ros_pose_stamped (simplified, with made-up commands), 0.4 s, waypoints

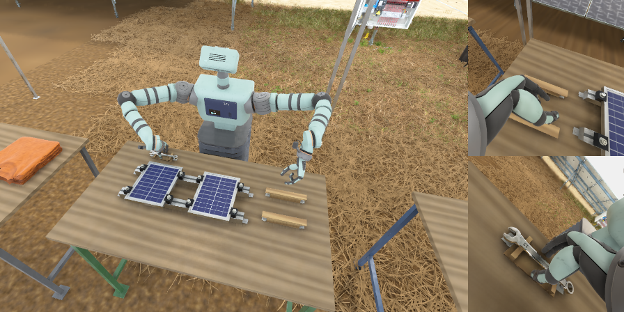R 356 -282 22, 0 -6 -100, -100 -2 0, 39, tips 13 14 104, 18 65 105, 4 65 105. L 520 397 191, 13 -72 -68, -67 -57 47, 15, tips 13 -20 104, 13 -59 105, 5 -37 62. Base. Camera 1222 306 966, -70 -14 -70, -22 98 3
right_pose: {position: {x: 0.3559, y: -0.2817, z: 0.0222}, orientation: {x: 0.715, y: -0.698, z: 0.020, w: 0.021}}
right_gripper: {position: 0.0389}
right_thumb: {thumb_x: 0.0132, thumb_y: 0.0137, thumb_z: 0.1041}
right_index: {index_x: 0.0179, index_y: 0.0652, index_z: 0.1052}
right_middle: {middle_x: 0.0037, middle_y: 0.0651, middle_z: 0.1050}
left_pose: {position: {x: 0.5205, y: 0.3975, z: 0.1913}, orientation: {x: 0.862, y: -0.310, z: 0.202, w: 0.346}}
left_gripper: {position: 0.0152}
left_thumb: {thumb_x: 0.0126, thumb_y: -0.0201, thumb_z: 0.1041}
left_index: {index_x: 0.0131, index_y: -0.0588, index_z: 0.1052}
left_middle: {middle_x: 0.0051, middle_y: -0.0370, middle_z: 0.0619}
base: {forward: 0.0000, left: 0.0000, turn_left: 0.000}

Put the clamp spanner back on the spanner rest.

right_pose: {position: {x: 0.3563, y: -0.2827, z: 0.0325}, orientation: {x: 0.714, y: -0.700, z: 0.022, w: 0.021}}
right_gripper: {position: 0.0402}
right_thumb: {thumb_x: 0.0122, thumb_y: 0.0126, thumb_z: 0.1041}
right_index: {index_x: 0.0174, index_y: 0.0656, index_z: 0.1053}
right_middle: {middle_x: 0.0038, middle_y: 0.0652, middle_z: 0.1050}
left_pose: {position: {x: 0.5206, y: 0.3975, z: 0.1912}, orientation: {x: 0.862, y: -0.310, z: 0.202, w: 0.346}}
left_thumb: {thumb_x: 0.0128, thumb_y: -0.0201, thumb_z: 0.1041}
left_index: {index_x: 0.0130, index_y: -0.0589, index_z: 0.1052}
left_middle: {middle_x: 0.0047, middle_y: -0.0371, middle_z: 0.0615}
base: {forward: -0.0001, left: -0.0001, turn_left: -0.001}
